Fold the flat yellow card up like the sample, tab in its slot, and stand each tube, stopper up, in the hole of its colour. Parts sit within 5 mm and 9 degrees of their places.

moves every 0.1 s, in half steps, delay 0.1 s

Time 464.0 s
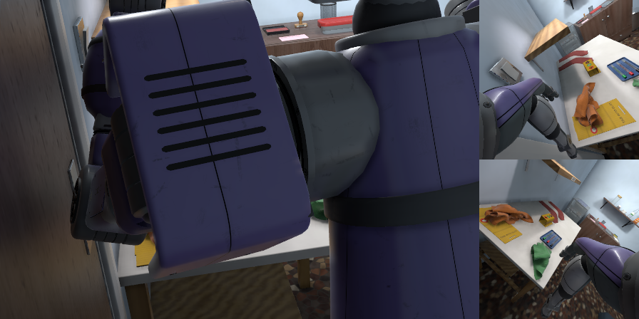C526 R566600476500600500468500595096t515488623i521606624m504606625r487607622e633515424 L457584481500600500532500405096t515512623i521394624m504394625r487393622e452590408

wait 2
R506498503500502500500
R513496508502506500500
R522492514504510503500
R529492517504514503500
R537490521503518505500
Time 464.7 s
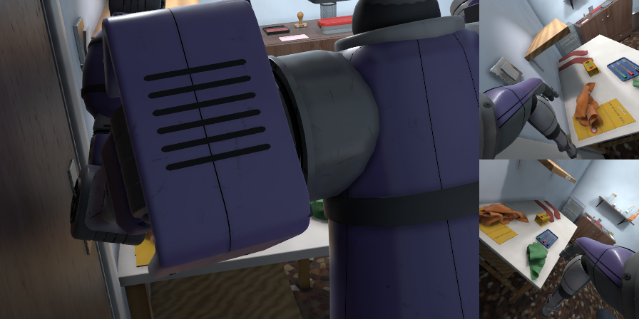C526 R570599479499600502475498597096t515488623i521606624m504606625r487607622e636516421 L457584481500600500532500405096t515512623i521394624m504394625r487393622e452590408

R543490522505520505500
R547492522505522507500e531532471
R547494522505524509500e531540473
R547498522503526509500e531546475
R543502522502526511500e528554477
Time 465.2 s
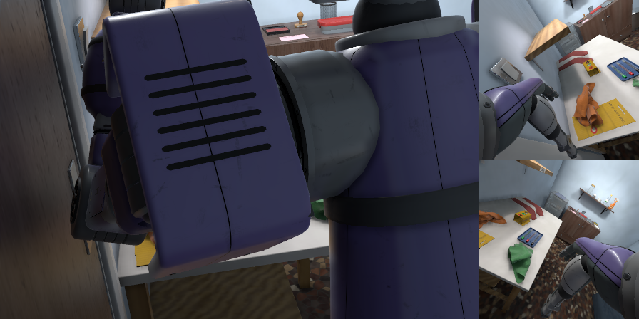C526 R582597485492599507496493600096t515488623i521606624m504606625r487607622e644525414 L457584481500600500532500405096t515512623i521394624m504394625r487393622e452589408

R537508519500524512500e523562482
R528512517500522514500e518566487
R515518517498520514500e513572496
R499524518495518515500e503576507
R482524519493514515500e498580514
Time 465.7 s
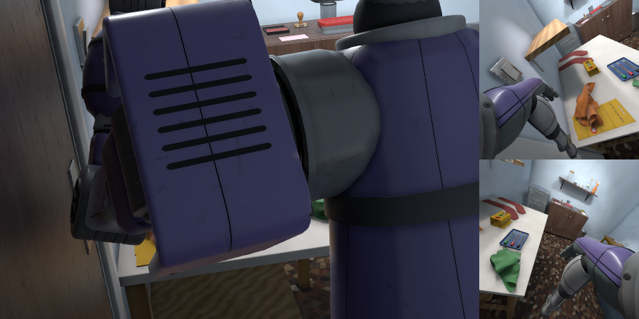C526 R588600490480598508517496598096t515488623i521606624m504606625r487607622e649543412 L457584481500600500532500405096t515512623i521394624m504394625r487393622e452589408

R466526519493510515500e487576526 Le500502502
R450522520494506513500e477568539
R437510522494500509500e470560546
R424508519493496507500e460550556
R413500519495492505500e453538561
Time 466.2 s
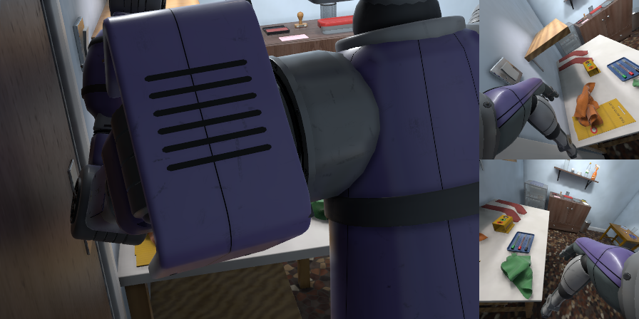C526 R573605495470595501520505598096t515488623i521606624m504606625r487607622e642561423 L457584481500600500532500405096t515512623i521394624m504394625r487393622e452590408

R409492519498490502500e446526564
R406484516500488498500e442514567
R408476515503486494500e438498566
R411470511504486490500e436486564
R417462510506488489500e437476558
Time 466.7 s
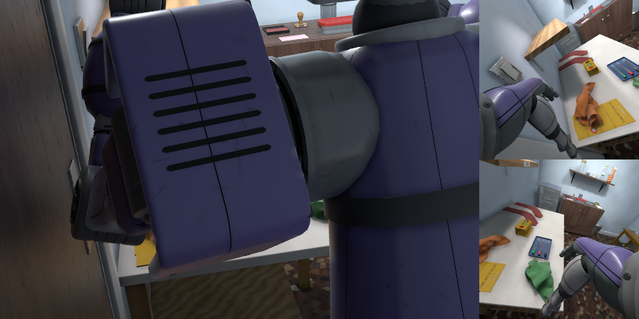C526 R549601499473596498509504599096t515488623i521606624m504606625r487607622e626563440 L457584481500600500532500405096t515512623i521394624m504394625r487393622e452590408

R424460507506488487500e438468552
R432458506509488485500e442462545
R442458504511490484500e447458537
R453462504511492484500e450458532
R461462503511492484500e455458525
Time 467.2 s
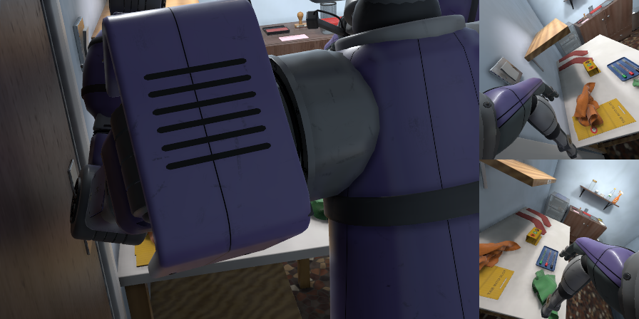C526 R532590501487599504500496600096t515488623i521606624m504606625r487607622e610553452 L457584481500600500532500405096t515512623i521394624m504394625r487393622e452590408

R467464502511494486500e462460518
R473466503510496488500e465464514
R481474503508498489500e474472510
R486480502508498491500e481476507
R490486500505498495500e487484504
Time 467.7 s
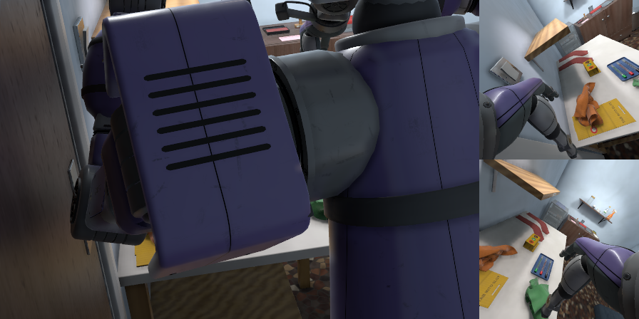C526 R526582502498599513495487599096t515488623i521606624m504606625r487607622e602544455 L457584481500600500532500405096t515512623i521394624m504394625r487393622e452590408

R496494499e494492501
hold
hold
hold
hold
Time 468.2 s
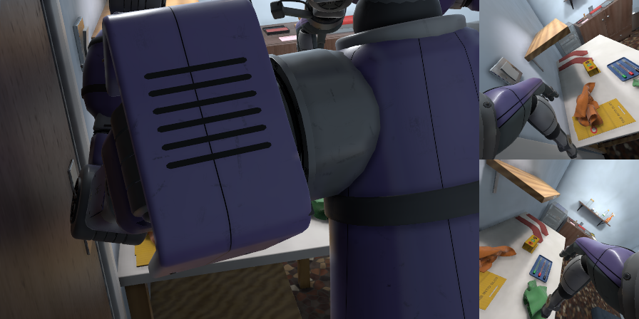C526 R525581502499599513495487599096t515488623i521606624m504606625r487607622e601543455 L457584481500600500532500405096t515512623i521394624m504394625r487393622e452590408

E496501
E479504
E450509
E416516
E386521
E365525
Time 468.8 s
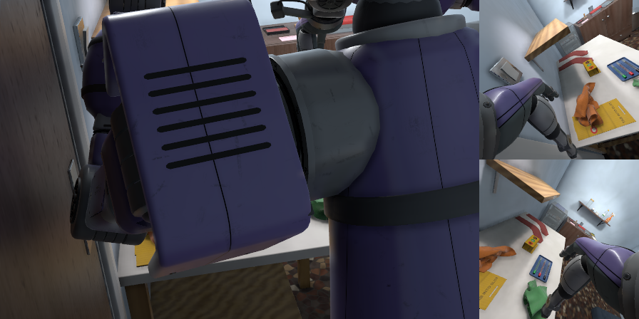C526 R525581502499599513495487599096t515488623i521606624m504606625r487607622e601543455 L457584481500600500532500405096t515512623i521394624m504394625r487393622e452589408

E358526
E365525
E385522
E415516
hold
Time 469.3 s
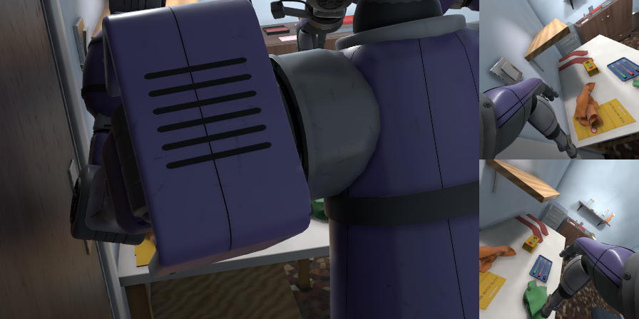C526 R525581502499599513495487599096t515488623i521606624m504606625r487607622e601543455 L457584481500600500532500405096t515512623i521394624m504394625r487393622e452589408

hold
hold
hold
hold
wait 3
B500498501
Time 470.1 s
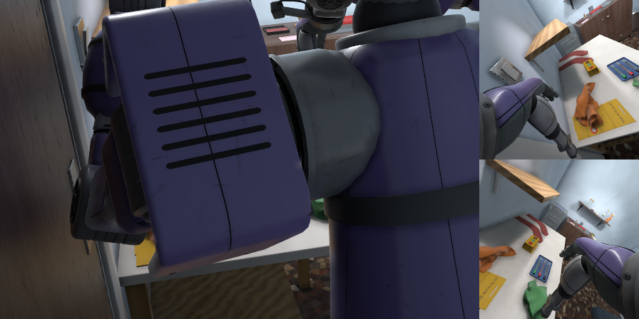C526 R525581502499599513495487599096t515488623i521606624m504606625r487607622e601543455 L457584481500600500532500405096t515512623i521394624m504394625r487393622e452589408

B500496504
B500493506
B500490508
B500487510
B499485512
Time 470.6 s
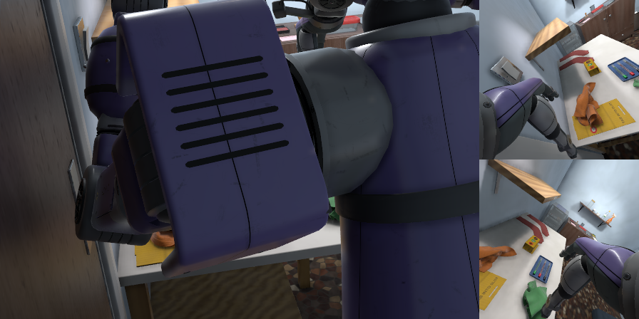C526 R525581503499599513492487599096t515488623i521606624m504606625r487607622e603543458 L458584480500600500534500406096t515512623i521394624m504394625r487393622e455589407

B499483514
B500480516
B500477518
B500475520
R501500501 B500474522
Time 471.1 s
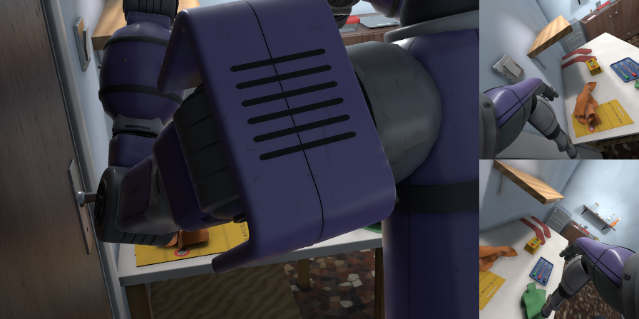C526 R527581506498599513486487598096t515488623i521606624m504606625r487607622e607543466 L461584479500600500540500408096t515512623i521394624m504394625r487393622e462590406

B500471524
B500469525
B500468526
B500466527
B500465528
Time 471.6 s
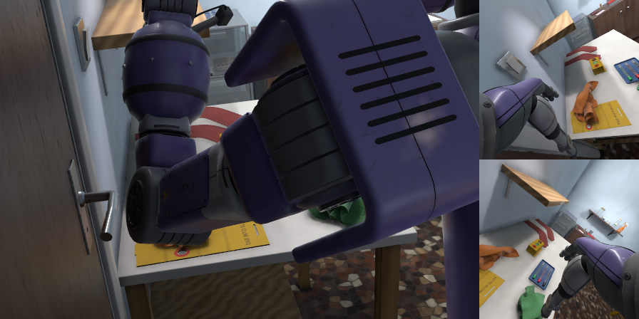C526 R528581510497599513477487596096t515488623i521606624m504606625r487607622e612543478 L465584477500600500548500412096t515512623i521394624m504394625r487393622e474590404

B500464529
B500463531
B500461532
B500461532
B500461532
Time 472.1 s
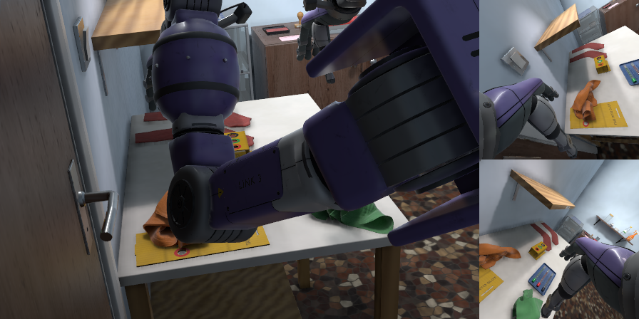C526 R530581515495599513466487593096t515488623i521606624m504606625r487607622e616543493 L471584475500600500558500418096t515512623i521394624m504394625r487393622e487590404

B500459533
B500460532
B500460532
B500460532
B500460533
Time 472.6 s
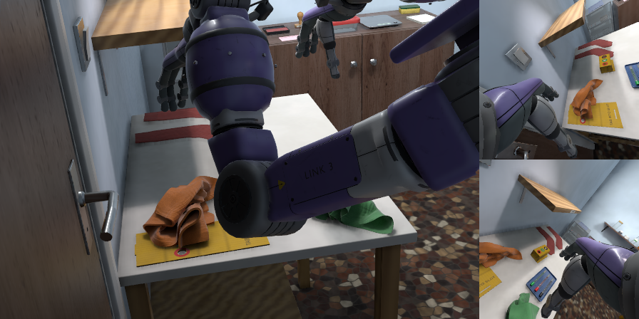C526 R531581521494599512456487589096t515488623i521606624m504606625r487607622e619543506 L476584474500600500567500425096t515512623i521394624m504394625r487393622e499590405

B500461532
B500461531
B500462530
B500464529
B500465529
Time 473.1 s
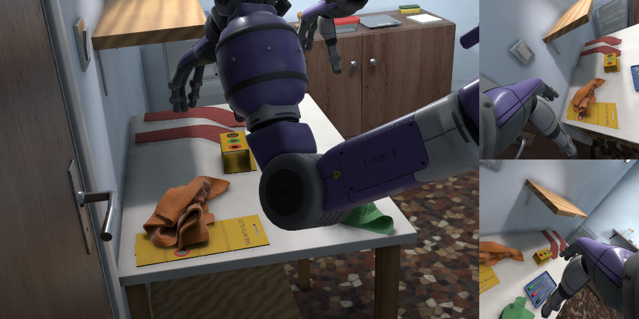C526 R531581526493599511446487583096t515488623i521606624m504606625r487607622e620543522 L483584474500600500575500434096t515512623i521394624m504394625r487393622e513590408

B500467527
B500468526
B500470525
B500472523
B499473522
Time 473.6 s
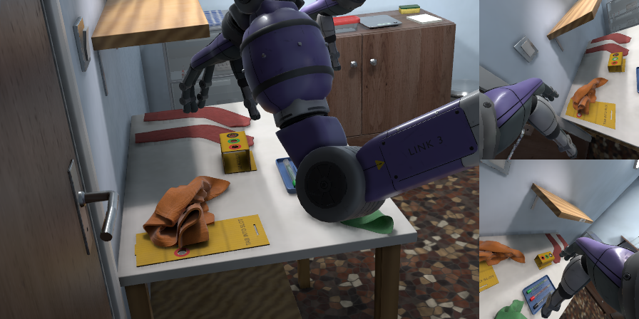C526 R530581531491599510437487576096t515488623i521606624m504606625r487607622e619543539 L488584474500600500582500442096t515512623i521394624m504394625r487393622e527590412

B499475520
B500478518
B500480516
B500482514
B500485512
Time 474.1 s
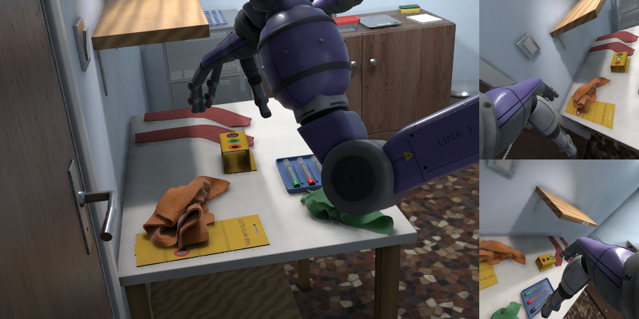C526 R530581534491599510432487572096t515488623i521606624m504606625r487607622e618543548 L491584474500600500585500448096t515512623i521394624m504394625r487393622e534590415

B500488510
B499490508
B499493506
B500496504
hold
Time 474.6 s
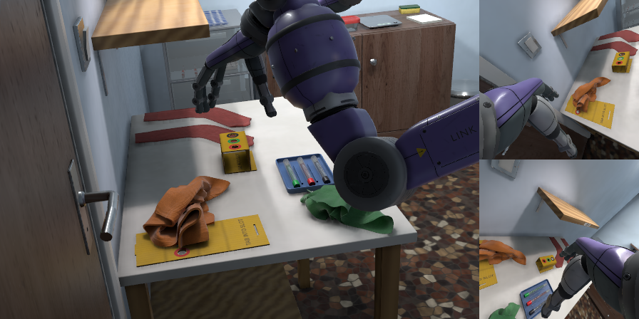C526 R530581535490599509430487570096t515488623i521606624m504606625r487607622e617543551 L493584474500600500587500450096t515512623i521394624m504394625r487393622e537589416

B500498502
B500496505
B500492510
B500489514
B501486518
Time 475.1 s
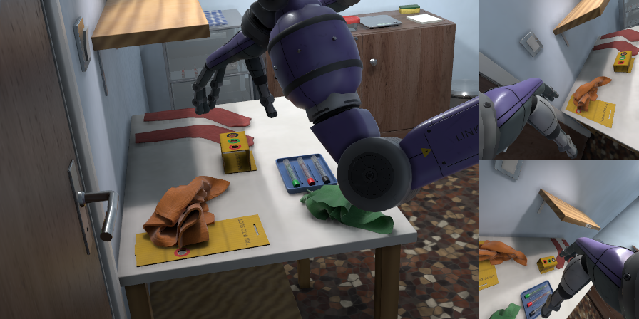C526 R528581535490599509428487568096t515488623i521606624m504606625r487607622e615543553 L493584473500600500588500453096t515512623i521394624m504394625r487393622e539589417

B501483522
B501480525
B501478528
B501475532
B501472536
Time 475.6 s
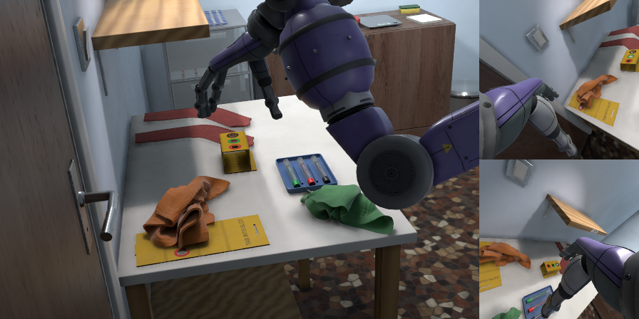C526 R523581534489599508422487561096t515488623i521606624m504606625r487607622e608543561 L494584468500600500592500462096t515512623i521394624m504394625r487393622e546589417

B501471537
B502469540
B502467543
B502465545
B502463548
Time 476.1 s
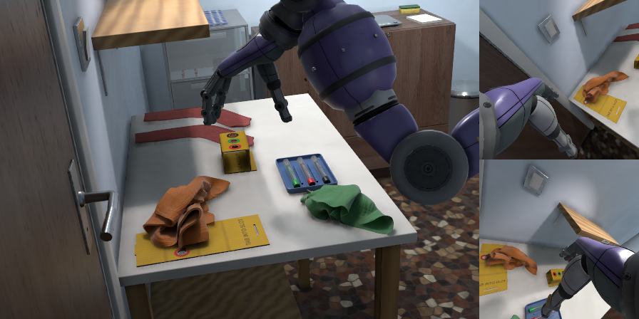C526 R516581531488599507413487548096t515488623i521606624m504606625r487607622e596543571 L497584462500600500597500476096t515512623i521394624m504394625r487393622e557590419

B502463548
B502461550
B502461549
B502461550
B503460552
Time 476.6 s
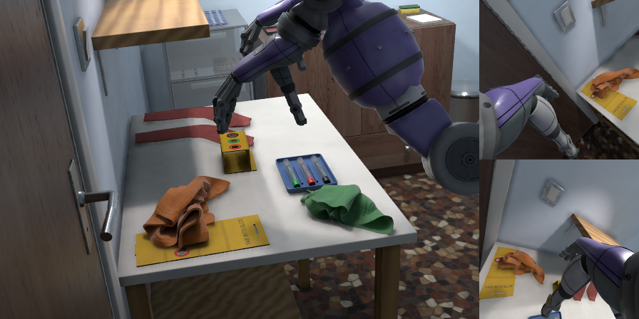C526 R508581527487599504406487531096t515488623i521606624m504606625r487607622e579543581 L503584456500600500600500495096t515512623i521394624m504394625r487393622e569590424

B503460552
B503460551
B502462549
B502462549
B502464547
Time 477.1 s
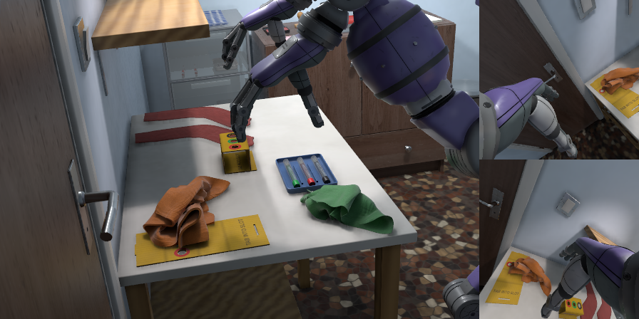C526 R501581521487599502402487513096t515488623i521606624m504606625r487607622e561543587 L509584450500600500599500513096t515512623i521394624m504394625r487393622e580590432

B502464546
B502466543
B502468541
B501471538
B501472536
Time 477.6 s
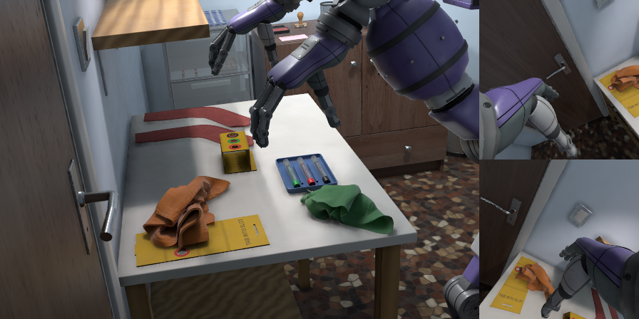C526 R496581515487599499401487497096t515488623i521606624m504606625r487607622e544543590 L515584446500600500596500529096t515512623i521394624m504394625r487393622e588590439

B501474533
B501477530
B501480526
B501482523
B500485519
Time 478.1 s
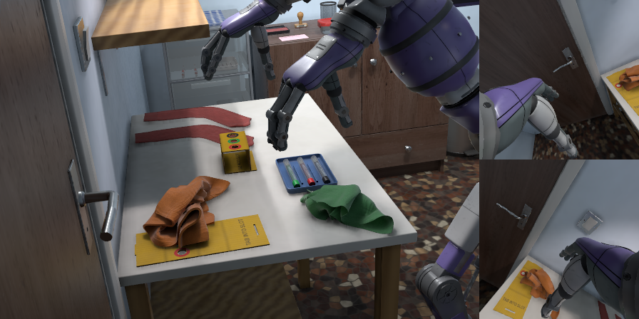C526 R493581510487599498402487486096t515488623i521606624m504606625r487607622e533543590 L520584444500600500592500539096t515512623i521394624m504394625r487393622e593590445

B500489515
B500492511
B500494507
hold
hold
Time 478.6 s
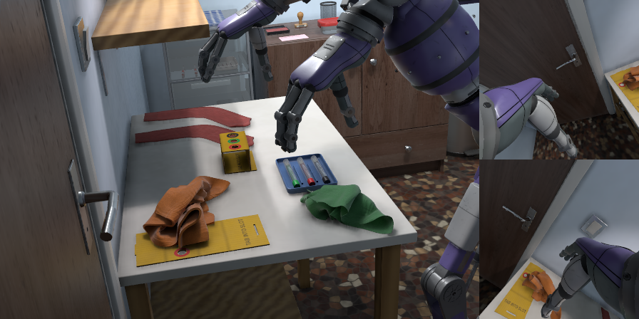C526 R492581508487599497402487482096t515488623i521606624m504606625r487607622e529543590 L521584443500600500590500543096t515512623i521394624m504394625r487393622e594589447

hold
hold
Lt519502499m500486497r498485494
Li501509503m500482495r497483493
Lt519502498i502518504m500482494r497483492
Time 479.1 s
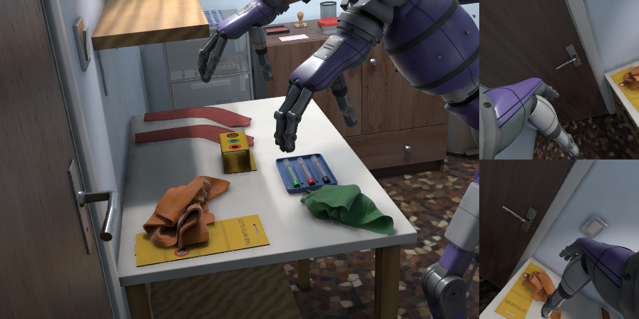C526 R492581509487599497402487483096t515488623i521606624m504606625r487607622e529543590 L521584443500600500590500543096t529514623i521396625m504383623r486382617e594589447

Lt519500497i503518504m501483492r498484490
Lt517500497i503518503m500483491r498485489
Lt516500496i502518500m500485491r498486488
Lt517499494i500518500m500489493r499488489
Lt518498494i498518499m500492495
